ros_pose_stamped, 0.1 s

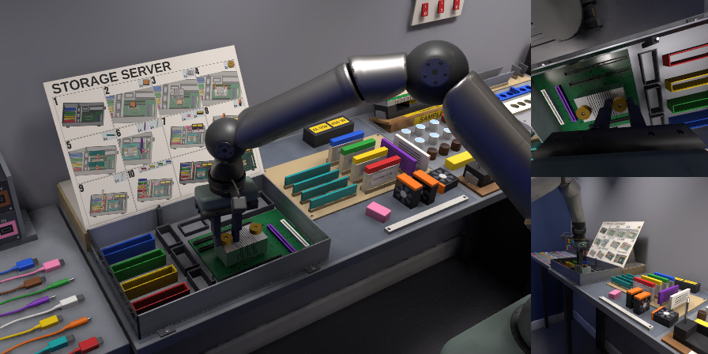R 538 362 65, 0 0 -100, 17 98 0, 27. Camera -227 790 825, 68 -46 -57, -53 -85 4
pose: {position: {x: 0.5375, y: 0.3623, z: 0.0653}, orientation: {x: -0.087, y: -0.996, z: 0.000, w: 0.000}}
gripper: {position: 0.0274}

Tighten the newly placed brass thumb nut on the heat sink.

pose: {position: {x: 0.5374, y: 0.3625, z: 0.0654}, orientation: {x: -0.087, y: -0.996, z: 0.000, w: 0.000}}
gripper: {position: 0.0126}
